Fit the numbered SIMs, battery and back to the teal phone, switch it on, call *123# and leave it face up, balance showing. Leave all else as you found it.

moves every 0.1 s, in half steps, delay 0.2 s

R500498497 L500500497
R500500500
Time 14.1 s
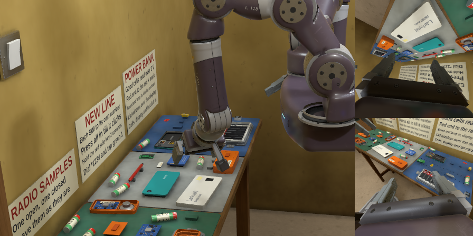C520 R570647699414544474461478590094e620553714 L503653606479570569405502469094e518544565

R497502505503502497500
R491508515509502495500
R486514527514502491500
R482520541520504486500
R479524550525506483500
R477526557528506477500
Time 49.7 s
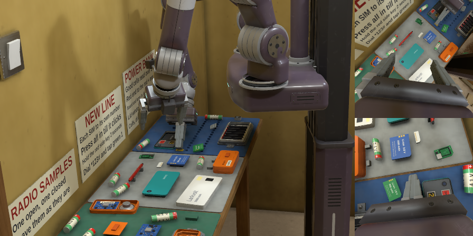C520 R490681692485581443403499526000e495566726 L482633620484584552596500529094e514521604

R496508474
R496506474
R496506478
R498506484
hold
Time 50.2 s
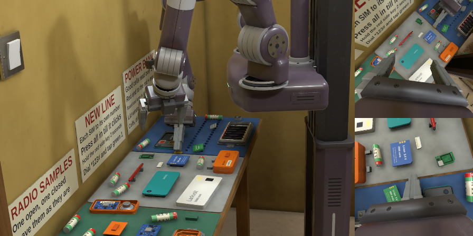C520 R488681687485581443403499526000e495565721 L482633620484584552596500529094e514521604

hold
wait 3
R500498497
R502490496500500500537
R502486496
R500490497502500499500
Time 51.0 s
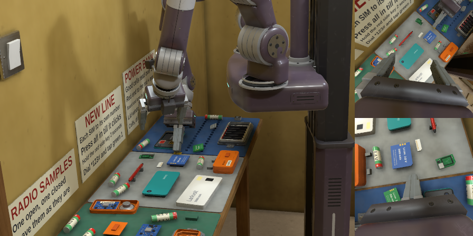C520 R488681686485581443403500526000e495565719 L482634620484584552596500529094e514521604

R500494497
R500494497502500499500
hold
hold
hold
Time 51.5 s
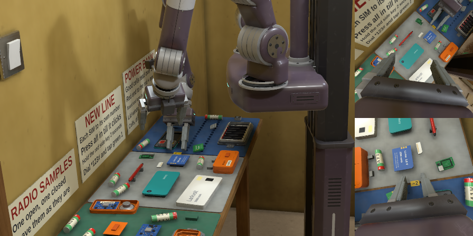C520 R488678684485582444403500526037e496563717 L482633620484584552596500529094e515521604

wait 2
R503502500501502502495
R503508500
R501510502
R501512502
R503510500
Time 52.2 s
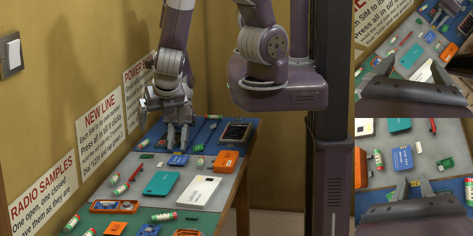C520 R488679684484582445404500527032e496563717 L482633620484584552596500529094e515521604

R503506500
R501502502
hold
hold
R503500500500500500491
hold
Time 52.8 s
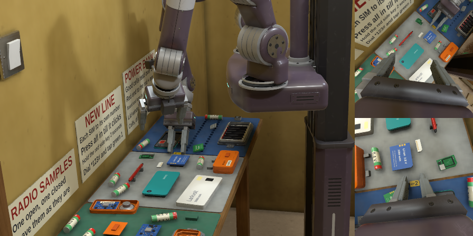C520 R488681684484582445404499527032e496565717 L482634620484584552596500529094e515521604

hold
hold
R503498500
R501494502
R501486502
R501476502
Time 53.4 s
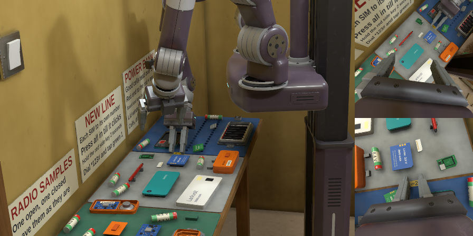C520 R488681684484582445404500527025e496565717 L482634620484584552596500529094e514521604

R503472500
R502476499
R502484499
hold
R501496502
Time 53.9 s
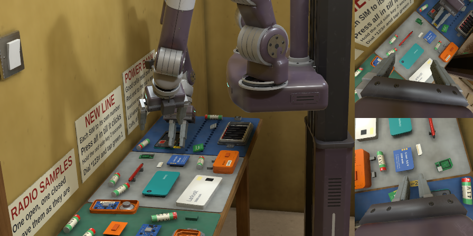C520 R488676684484582445404499527025e497560717 L482634620484584552596500529094e514521604

hold
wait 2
R503492500
R501484502
R501476502
R503472500
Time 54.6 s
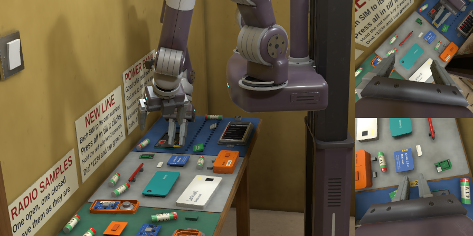C520 R488675684484582445404500527025e498559717 L482634620484584552596500529094e514521604

R503476500
R503482500
R500490500
hold
hold
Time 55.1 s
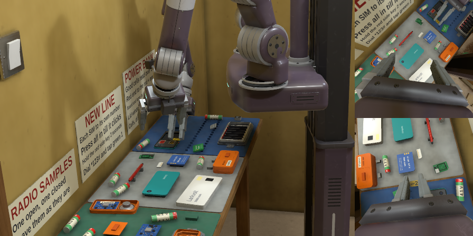C520 R488669684484582445404499527025e500553717 L482634620484584552596500529094e514521604

hold
B496501495
B484504482
B468508466
B456511453
B453512450
